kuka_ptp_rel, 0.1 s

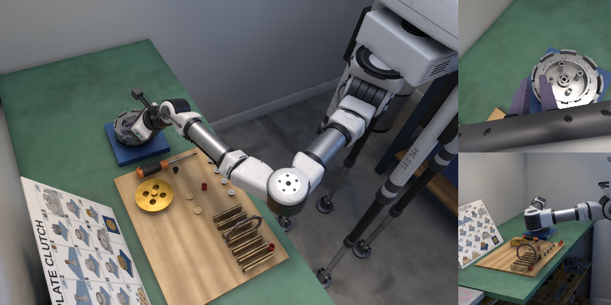R joints -27 80 92 103 127 48 -37, 799 -345 119, 48 -58 -66, -76 -65 2, 16. Torso joints 673. Base. Camera 932 410 933, -35 -52 -78, -87 49 7

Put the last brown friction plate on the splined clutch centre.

PTP_REL {A1 -4.55, A2 -0.36, A3 0.34, A4 2.89, A5 -3.52, A6 -2.39, A7 1.51}
GRIP(30.0)
SET_torso({t1 -0.9})
